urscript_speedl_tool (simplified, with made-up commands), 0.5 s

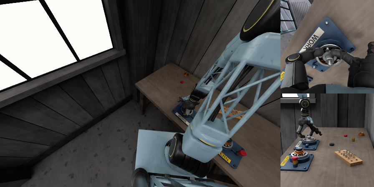R 395 772 375, 0 100 0, 18 0 98, 19, tips 0 -22 158, 30 123 158, 0 20 160, -30 123 158. Base. Camera 1689, 0 81 58, 100 0 0

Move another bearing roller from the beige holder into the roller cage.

speedl(in_tool([-0.051, 0.013, -0.096, 0.00, 0.00, 0.03]), a=5)
rq_move(223)
set_thumb([0.000, 0.000, 0.000])
set_index([0.000, 0.003, -0.002])
set_middle([0.000, 0.000, 0.000])
set_ring([0.000, 0.003, -0.002])
set_base([0.000, 0.000, 0.000])
